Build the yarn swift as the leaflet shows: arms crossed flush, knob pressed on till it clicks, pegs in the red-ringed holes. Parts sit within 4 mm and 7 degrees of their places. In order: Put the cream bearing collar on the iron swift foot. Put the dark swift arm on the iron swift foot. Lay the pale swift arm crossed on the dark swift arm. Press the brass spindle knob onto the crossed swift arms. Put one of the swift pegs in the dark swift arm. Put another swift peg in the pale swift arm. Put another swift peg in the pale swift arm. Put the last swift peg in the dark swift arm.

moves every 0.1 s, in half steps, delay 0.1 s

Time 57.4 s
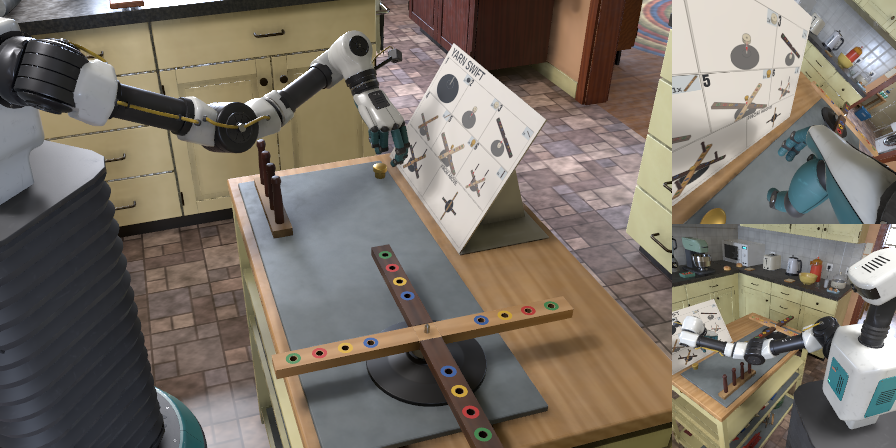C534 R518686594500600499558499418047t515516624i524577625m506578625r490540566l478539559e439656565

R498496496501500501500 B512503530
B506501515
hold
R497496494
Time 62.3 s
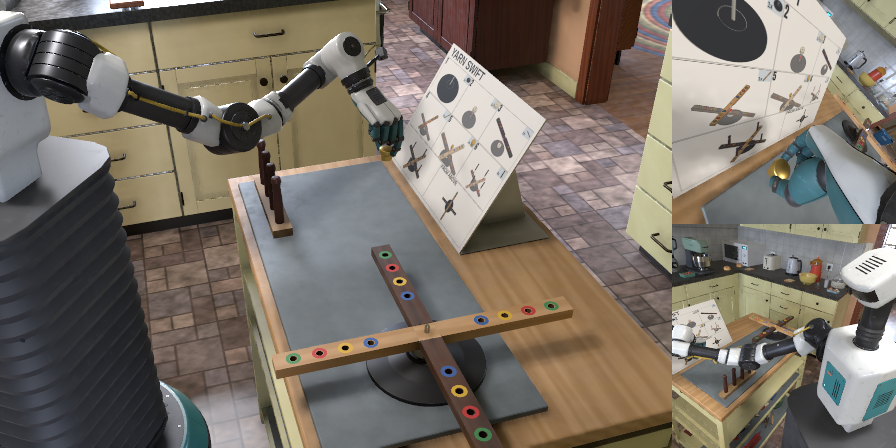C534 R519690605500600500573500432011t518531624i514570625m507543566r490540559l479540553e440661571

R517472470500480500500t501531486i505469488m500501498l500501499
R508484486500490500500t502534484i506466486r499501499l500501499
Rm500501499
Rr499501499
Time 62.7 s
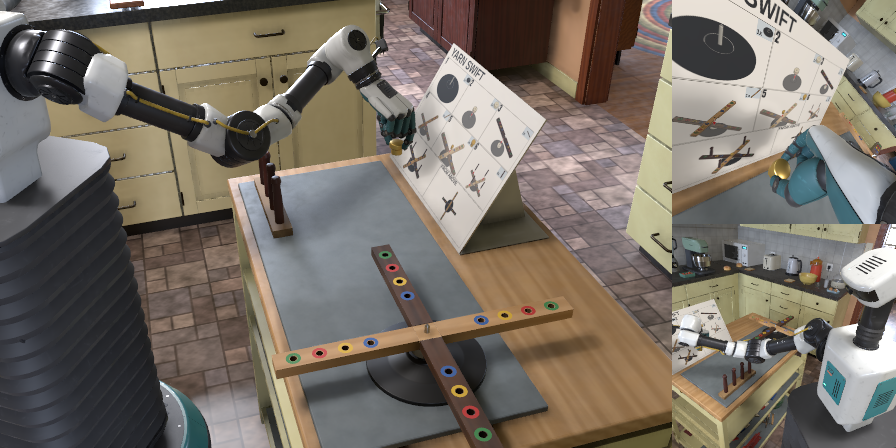C534 R523684599500600500582500443010t518532624i514570625m507544563r490541557l478541551e445661561

Rt501533484i505465485r500502499
hold
B498500495
B492501483
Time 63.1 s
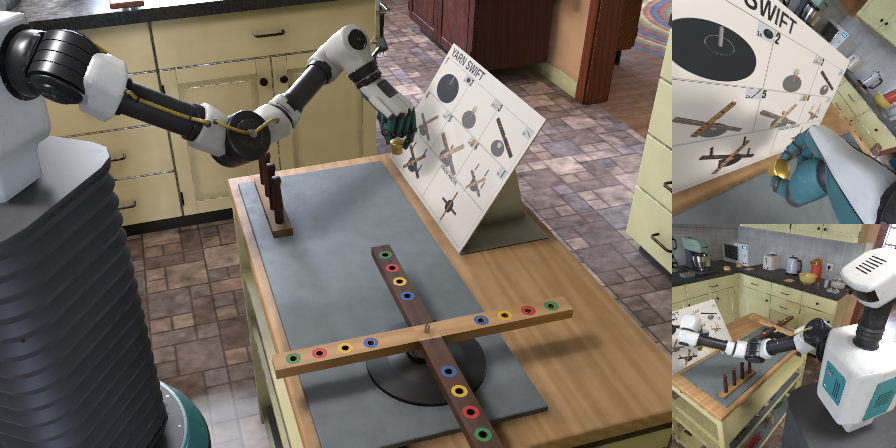C534 R523684599500600500583500444010t517532624i515570625m507545563r490543556l478542551e445661561

B485502468
B479503454
B473503442
B470504434
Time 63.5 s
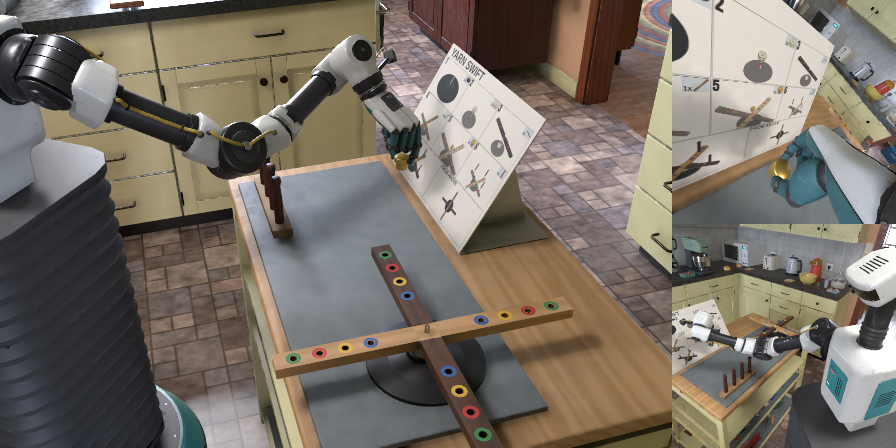C534 R525684577500600499577499436010t517532624i515570625m507545563r490543556l478542551e443661545

B469505431
B470505432
B472504438
B476503447
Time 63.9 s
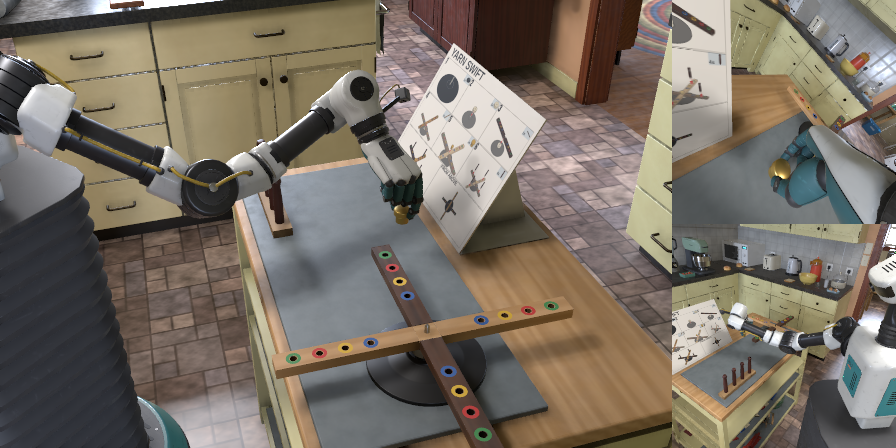C534 R520684526500600500563500422010t516532624i515570625m507545563r490543556l478542551e434661513

B481502459
B489501474
hold
hold
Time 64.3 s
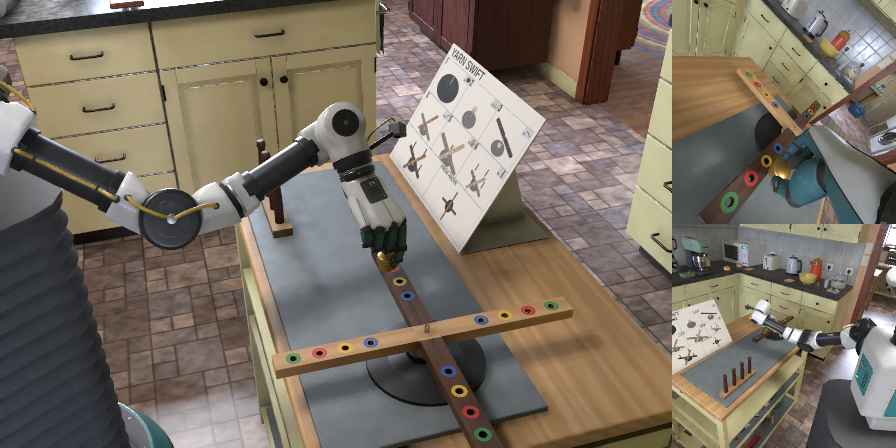C534 R511683494500600500552500415010t516532624i515570625m507545563r490543556l478542551e425661493

hold
hold
hold
R494492495
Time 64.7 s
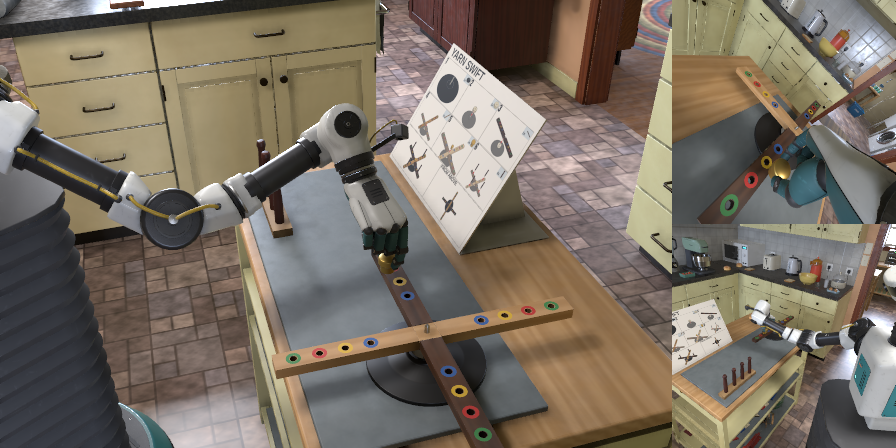C534 R512684495500600499552500415010t516532624i515570625m507545563r490543556l478542551e425661493

R498492487500494500500
R504488479500488500500t502533485
R510484460500482500500
R514482444501476499500
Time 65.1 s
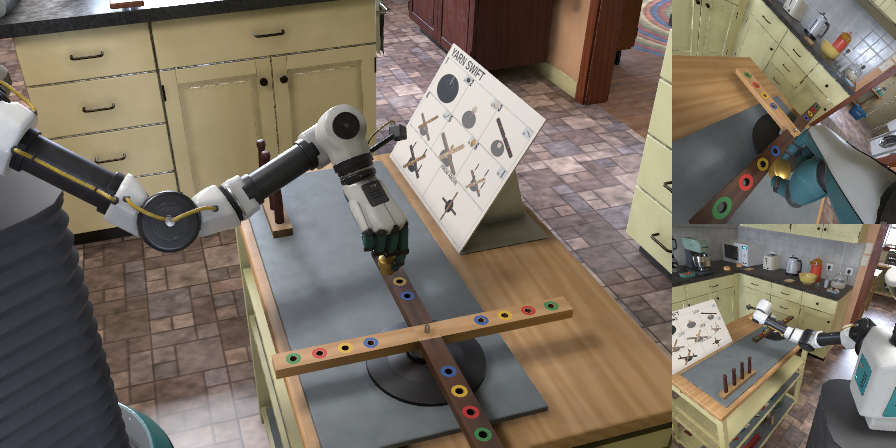C534 R512683493500600499555500416010t516532624i515570625m507545563r490543556l478542551e425660490

R522486430501468499500
R527488424501464499500
R530492421500464500500
R531494423500464500500
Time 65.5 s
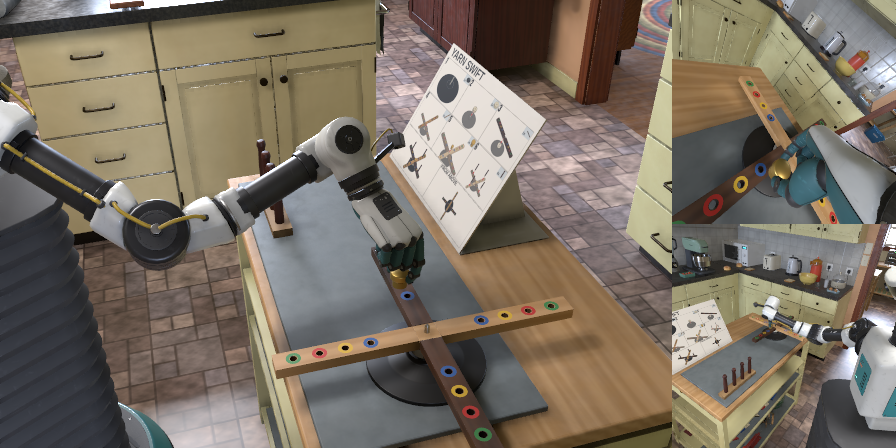C534 R517682480500600500571500429010t516532624i515570625m507545563r490543556l478542551e424655473

R529498428500466500500
R525498435501470499500
R518498451500478497500
R513496466500484497500
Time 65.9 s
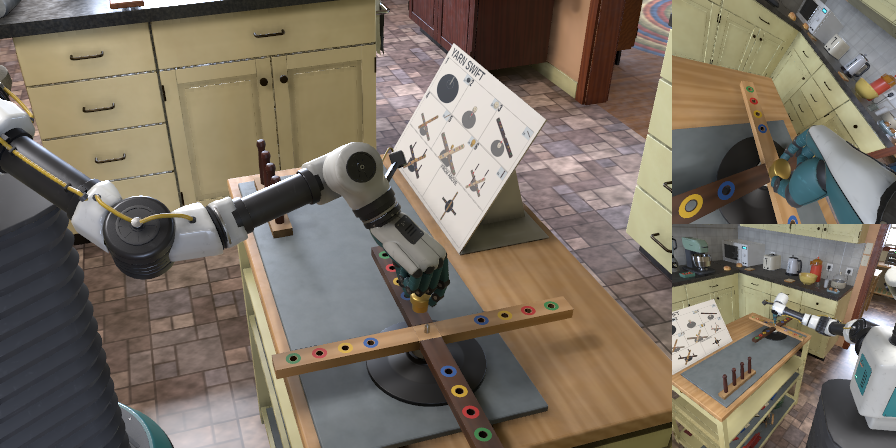C534 R523682465499600500585501448010t516532624i515570625m507545563r490543556l478542551e423646460

R504496484
hold
hold
hold
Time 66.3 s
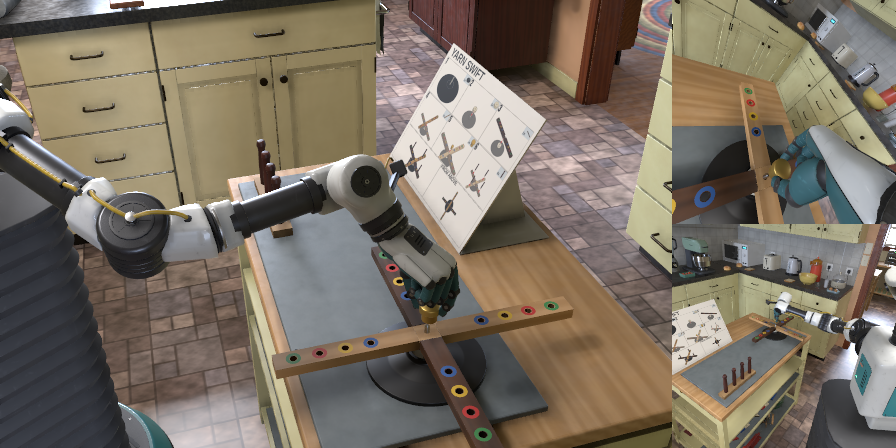C534 R525682461500600500589500454010t516532624i515570625m507545563r490543556l478542551e423644457

R493502502497500497500
R489510506498500496500
R490514507498500496500
R494512503
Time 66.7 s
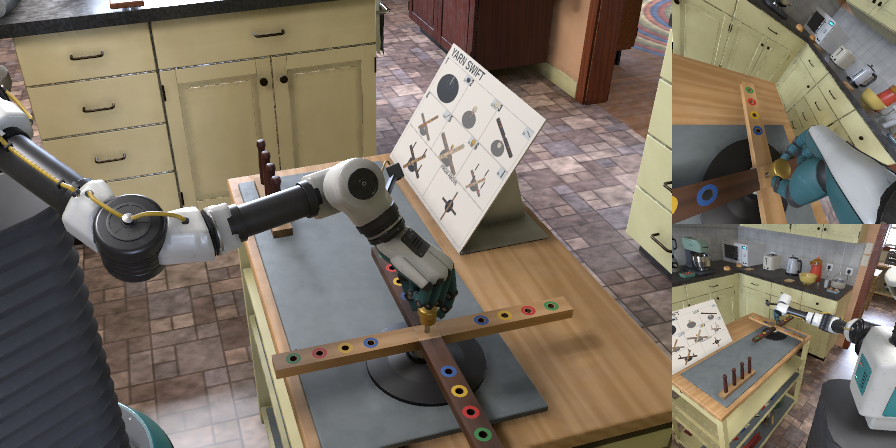C534 R525684462502600499589498454010t516532624i515570625m507545563r490543556l478542551e422644456

R496512502t502532486
R497512500
R494512500
R494512500
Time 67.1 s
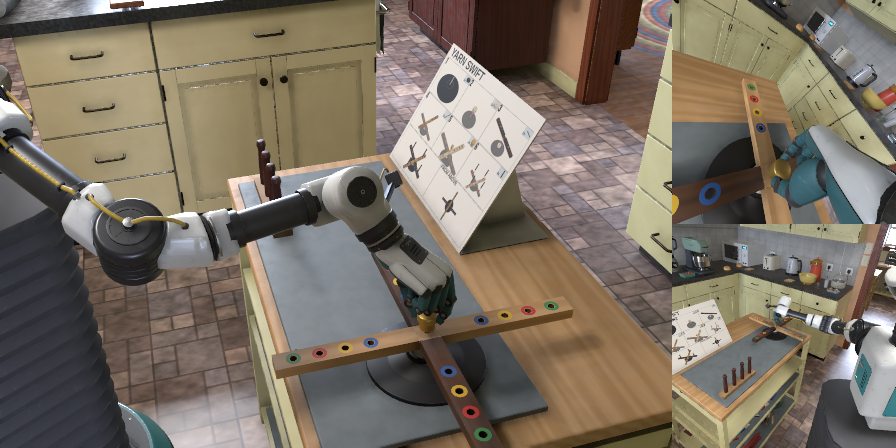C534 R525687462502600499589497454011t516531624i515570625m507545563r490543556l478542551e421646456

R494514500
R496516499
R496522499
R496530499
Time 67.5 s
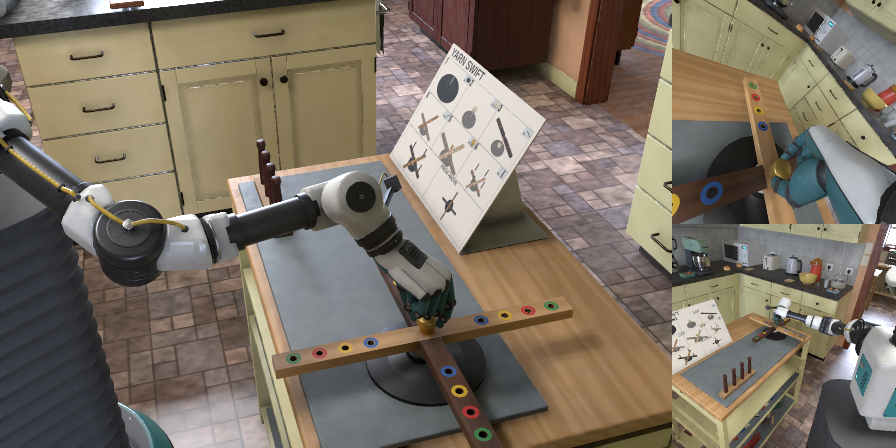C534 R525689462503600499589497454011t516532624i515570625m507545563r490543556l478542551e421647457

R496538499
R496544499t504534484i505466486
hold
R496542499
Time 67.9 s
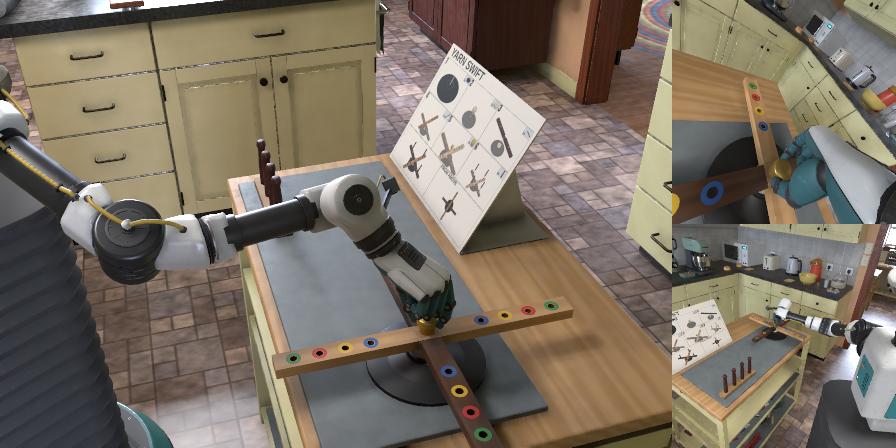C534 R525690462505600498589495455011t516531624i516570625m507545563r490543556l478542551e421649459

R504502501500500500500
hold
hold
hold
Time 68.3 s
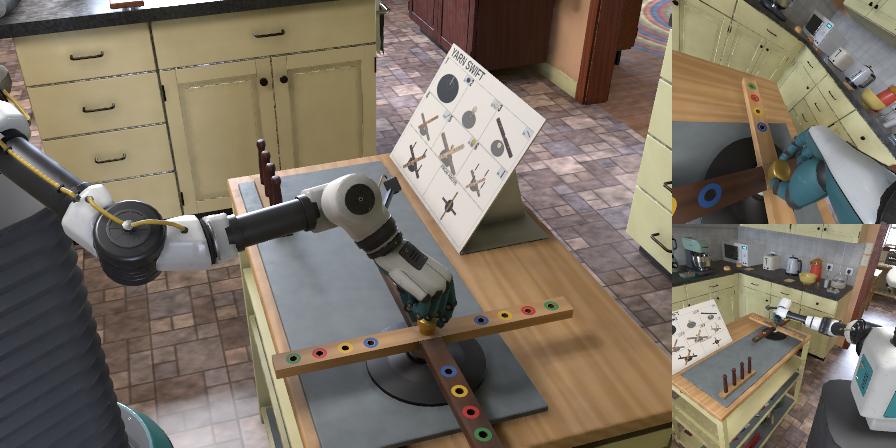C534 R525689462505600499589495454012t516529624i517568625m507545563r490543556l478542551e421648458

hold
R500504503
R497502503
hold
R496500502
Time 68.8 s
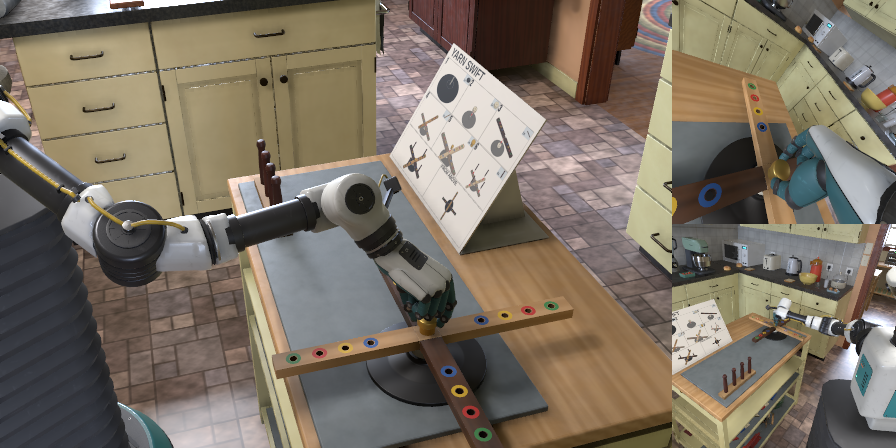C534 R525689462504600499589495454012t516530624i517568625m507545563r490543556l478542551e421648458

R494498503
R494496503
hold
R495494506
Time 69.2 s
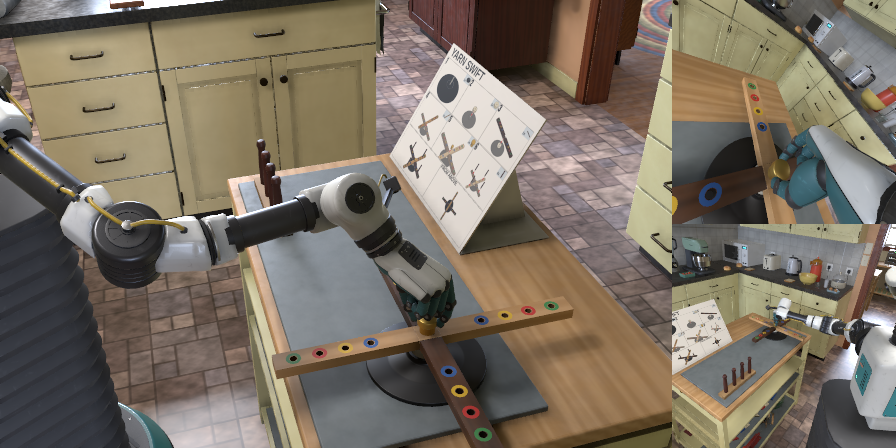C534 R525689462504600498589495454011t516530624i517569625m507545563r490543556l478542551e420647456

R493492507
Rt504534485i504465485
hold
Ri504465485
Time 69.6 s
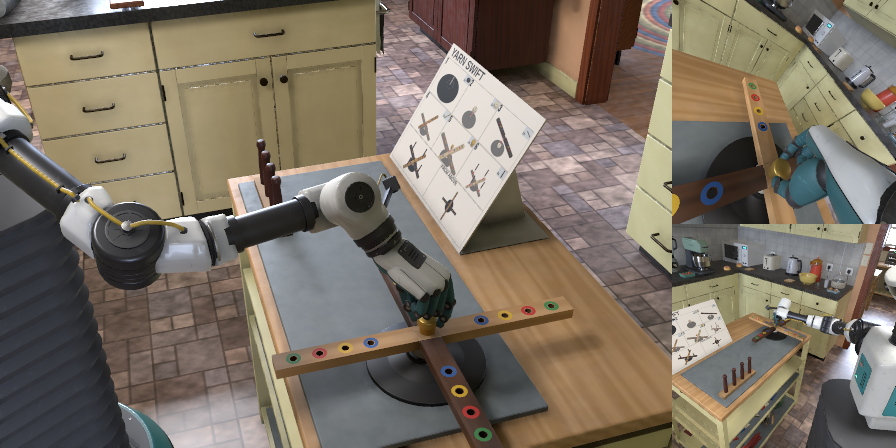C534 R525689462504600498589495454011t515532624i515570625m507545563r490543556l478542551e420647456

hold
Rt504522492i504476492
Rt500505499i499494499
Rt499498500i498501500
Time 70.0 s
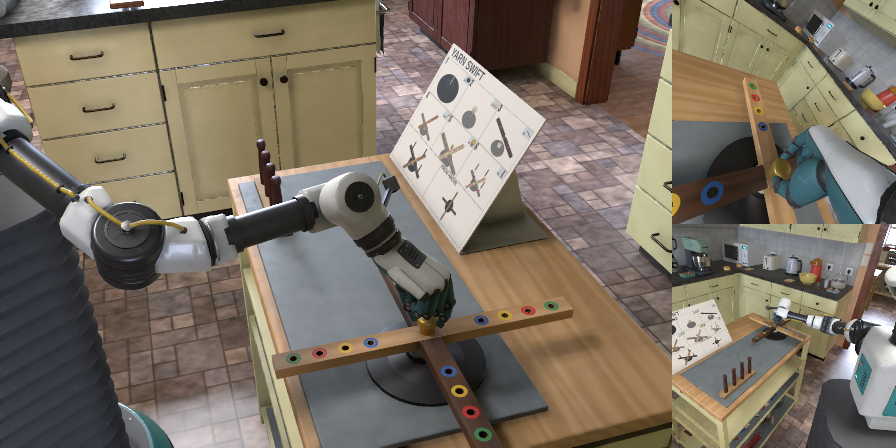C534 R525689462504600498589495454011t515532624i516571625m507545563r490543556l478542551e420647456

Rt499496500i499503500
R496494502t500491500i500505500m500500501r500499501l500500501
Rt501486500i501508499m500499505r500498503l500498504
Rm500498507r500496505l500499503
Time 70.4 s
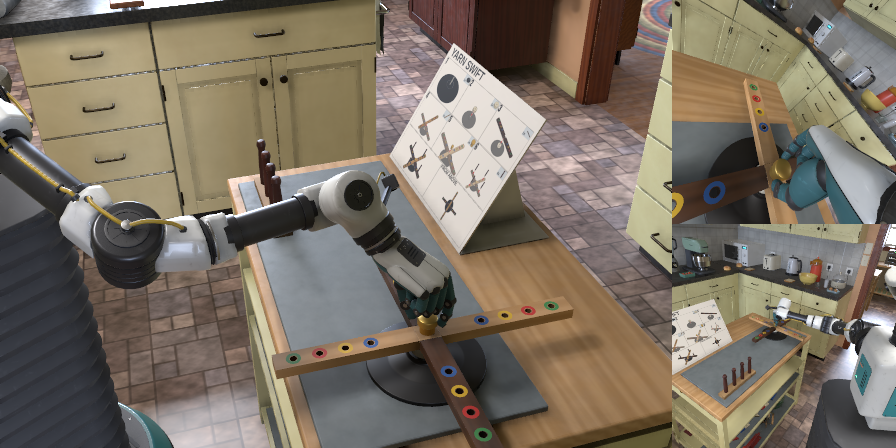C534 R525689463505600498589495455019t514526624i514576626m507545563r490543556l478542551e420647456

Ri501500500m500498508r500498506l501498505
R497492500t500498500m500500506l501500503
R494478500m500501504l500500503
R494462503499498501500t500500501r500500502l500500502
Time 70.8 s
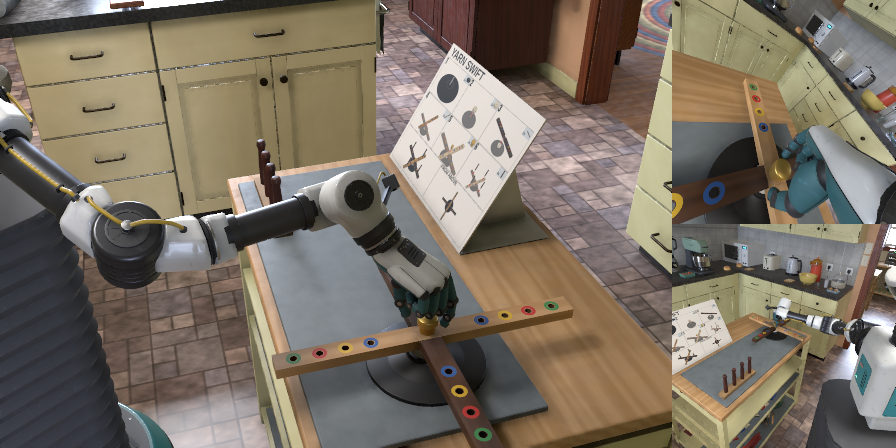C534 R525688463504600499589495454029t515517624i515578625m507543572r490540563l479540556e420647456

R490448510496494502500m500500502r500500502
R482440525493488504500r500500502l500500501
R473434546489480506500r500500502l501500501
R465440563485472508500
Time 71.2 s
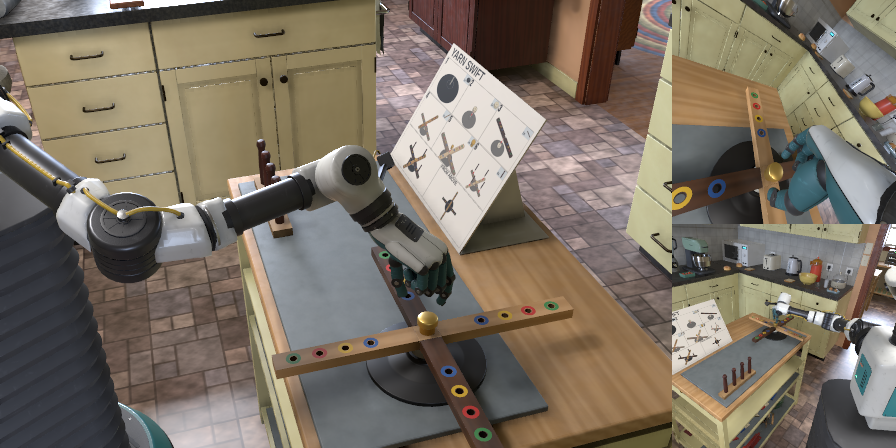C534 R523678466503600495591496460029t515517625i515577625m507543574r490540565l478540558e421642453

R459452579483466506500
R452466587486466506500l500499501
R449478592487464505500
R449486592487464505500
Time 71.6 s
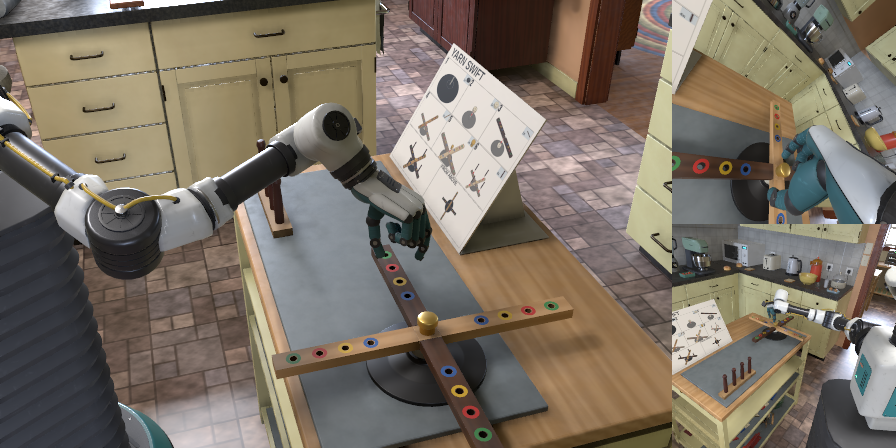C534 R515670482501599485598496482029t515517625i515577625m507543575r490540566l479539559e421639452

R448492594487464502500
R444494595487464502500
R441498595489462500500
R441500593489462500500
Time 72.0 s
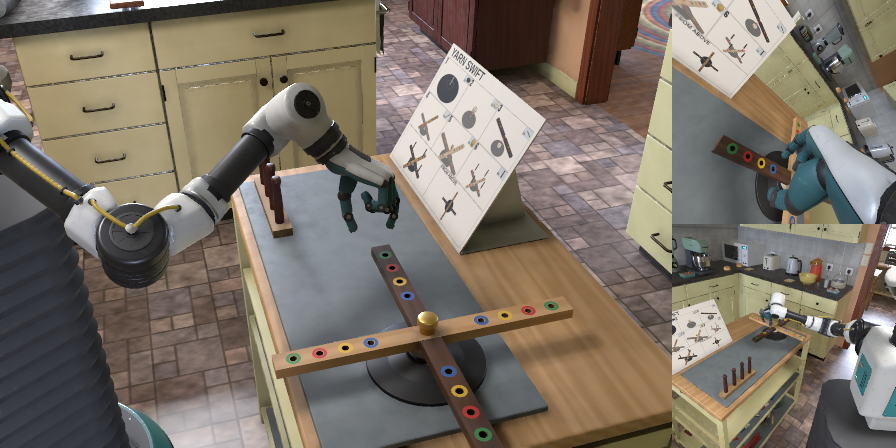C534 R505669500504597476600497508029t515517625i515577625m507543575r490540566l479539560e421649459

R439500591489464500500
R439500588487464499500
R438502587489464498500
R435502587490464496500
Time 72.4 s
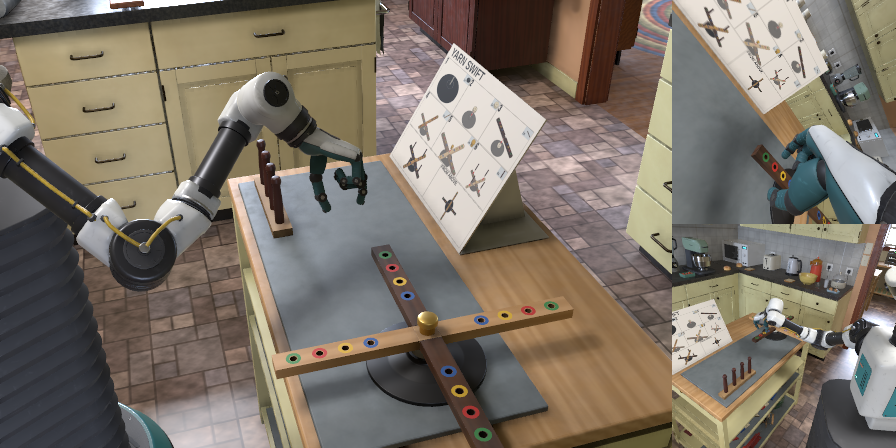C534 R493669518512595470594498533029t515517625i515577625m507543575r490540566l479539560e418663472

R434504586490464496500
R435502584488462495500
R435504581488462495500
R432504582490464493500
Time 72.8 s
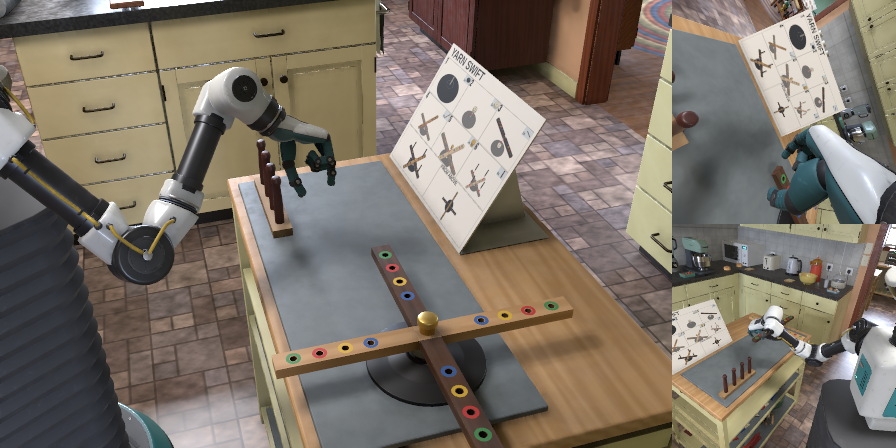C534 R481671535523592468583499556029t515517625i515577625m507543575r490540566l479539560e410676492

R431508580490464493500
R430508577490464493500
R434508570493466493500
R443506559494470495500
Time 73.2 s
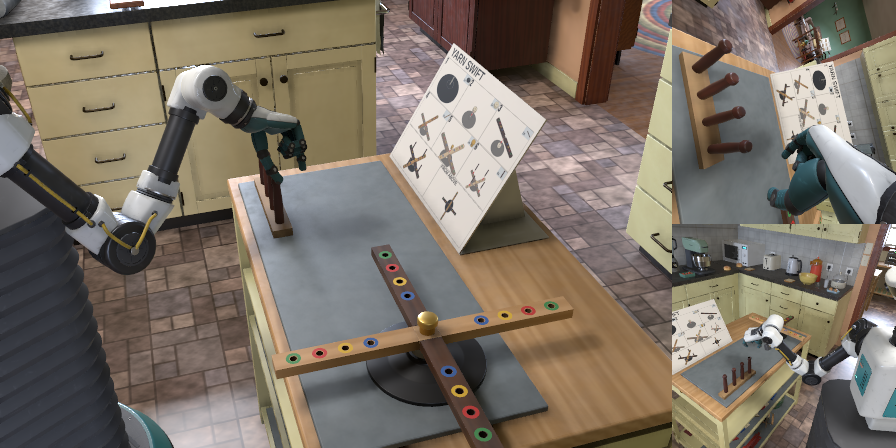C534 R468672551536588469566500575029t515517625i515577625m507543575r490540566l479539560e396685512

R456506544496478496500
R470504529497486497500
R484502515
R493498504500498500500
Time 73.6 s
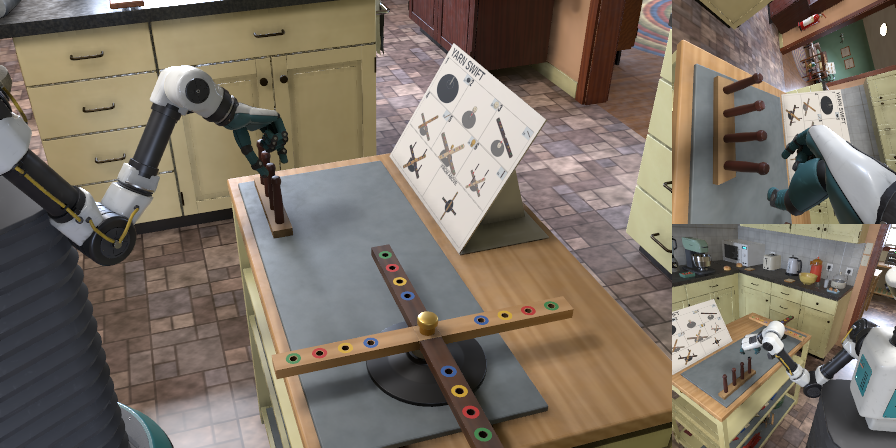C534 R461674560542586472555500584029t515517625i515577625m507543575r490540566l479539560e384687524

hold
hold
R497508500t501505500i500495500
R500520500
R500536500t501505500i500495500
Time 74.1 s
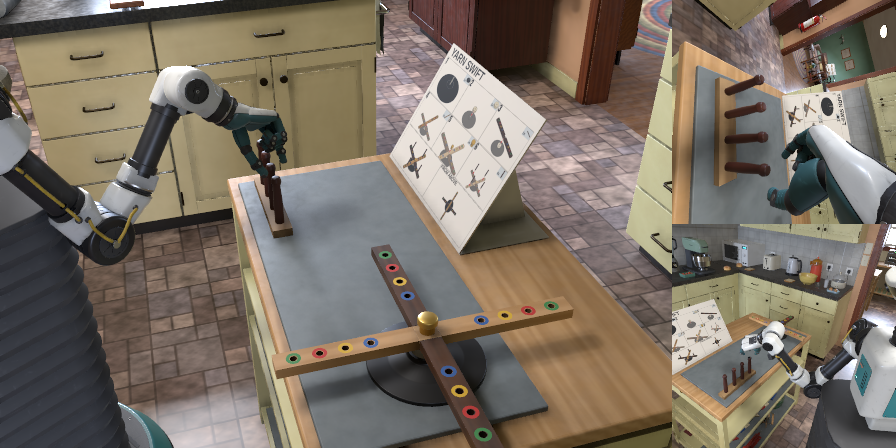C534 R461675560542586472555500584027t515517625i515576626m507543575r490540566l479539560e383687524

R500542500t500505499i500495499m500500499
R499538499t501516496i502485496m500500497r500501498l500501498
R497528500t500506499i500494499m500500499r500500499l501500500
R497514500t499497501i499503501m499500501r500500501
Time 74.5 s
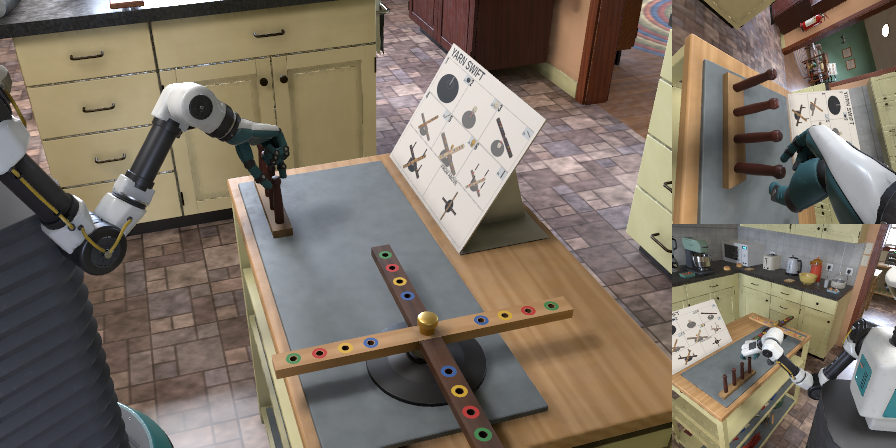C534 R461683560542587472555500584014t516526624i516567624m507543573r490540566l478539559e380690520

Rt499491502i498509502r500500501l500500501
R497498500t499494501i499506501r500500501
Rt500498500
hold
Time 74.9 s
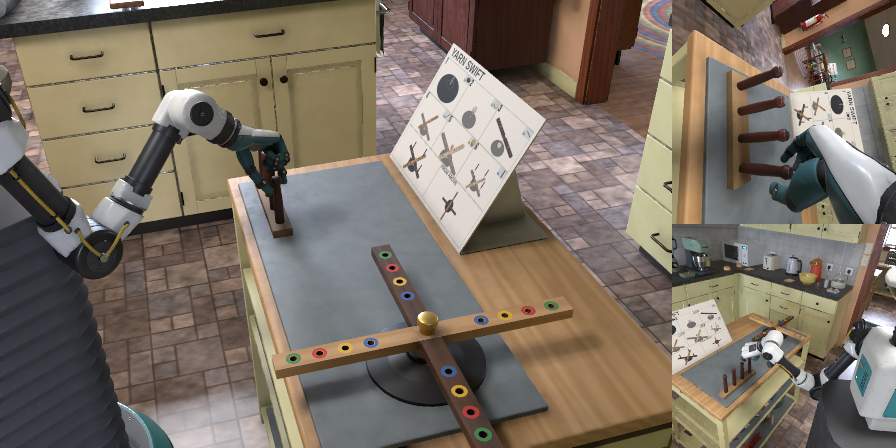C534 R461685560542587472555500584019t515523624i515571625m506543574r490540566l479539559e379691519

Rt500506500i500496500
hold
Ri500495500
Rt500504500i500495500
Rt500504500i500495500
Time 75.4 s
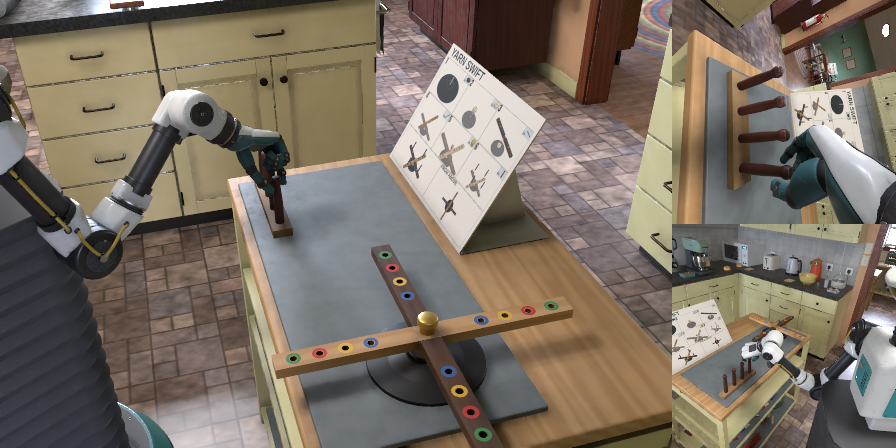C534 R461685560542587472555500584012t515528624i515568625m506543574r490540566l478539559e379691519

Rt500504500i500495500
Rt500504500i500495500
Rt500504500i500495500
Rt500504500i501495500
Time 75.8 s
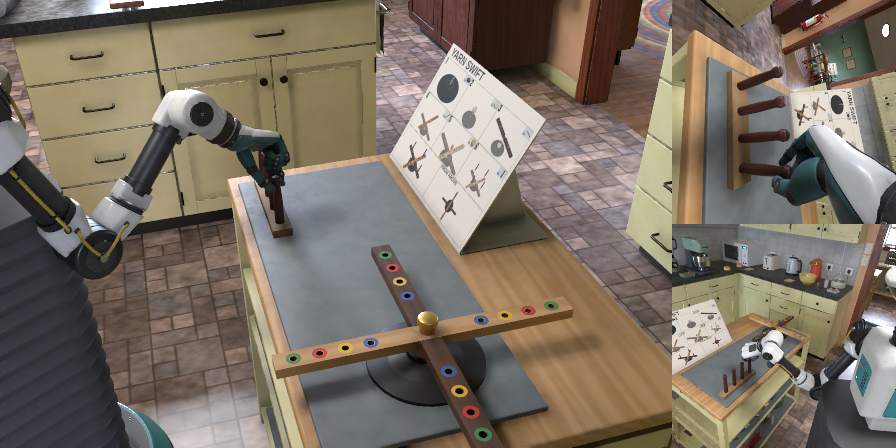C534 R461685560542587472555500584005t515533624i515562626m506543574r490540566l478539559e379691519

Rt501503499i501496499
Rt501510496i502490496m500500498r500500498l501500498
Rt502516494i503484494m501500497r500500497
R497488500t501517494i502484494l501500497
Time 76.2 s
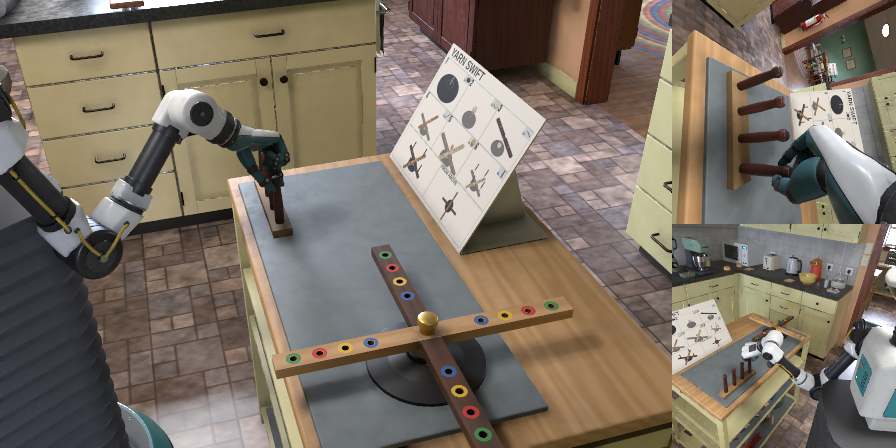C534 R461685560542587472555500584003t515534624i516560626m506543574r490540566l478539559e379691519

R497474500i502484494m500500497r500500497
R499456499m500500497r500500497l501500497
R501446499500498500500m500500497r500500497
R515436492500492500500m500500497r500500497l500500498
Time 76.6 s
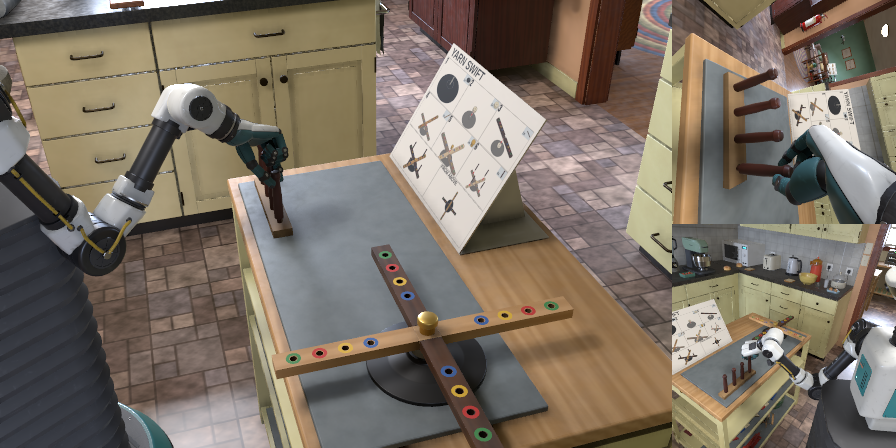C534 R461681560542587472555500584002t515535624i516559625m506543570r490540562l479539556e381690520

R539428482500486500500t502516494m500500497r500500497l500500498
R563432468501478499500
R576448459500472500500m500500497r500501498l500501498
R579464453501470501500
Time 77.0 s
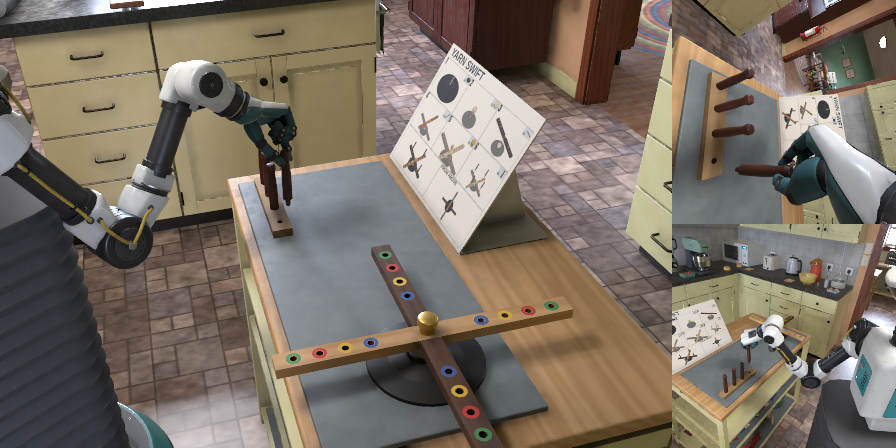C534 R469668557545586476547500588001t515535624i516559625m507543567r490540559l479539553e397684514

R579476451501468501500
R579484448501468501500t502516495m500501498r499501499l500501499
R580490441503468500500
R582494429503468500500
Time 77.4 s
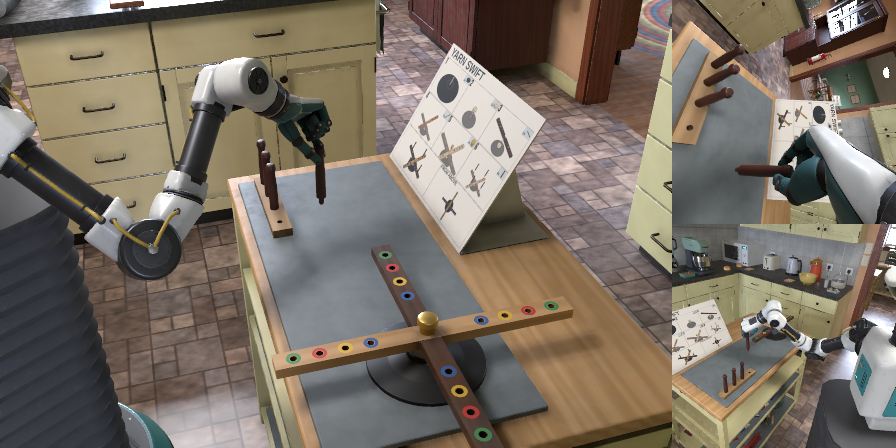C534 R486664547548587486527501596002t515535624i516559625m507544564r490541557l479540552e417669484

R579498418501466499500m500501499r500501499l500501499
R578500408501466499500
R570502401503466500500
R562504396503466500500
